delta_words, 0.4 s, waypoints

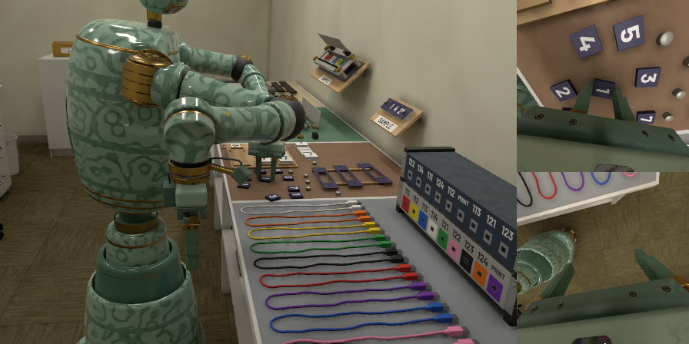R -102 398 718, 0 100 0, 15 0 -99, 110. L 40 541 1438, 0 100 0, 96 0 -29, 35. Base. Camera 557, 1 34 94, 100 -3 0

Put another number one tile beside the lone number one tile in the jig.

R right 0 L right 5 up 39 away 22 tipaway 1 ccw 2 close 8 B500500500
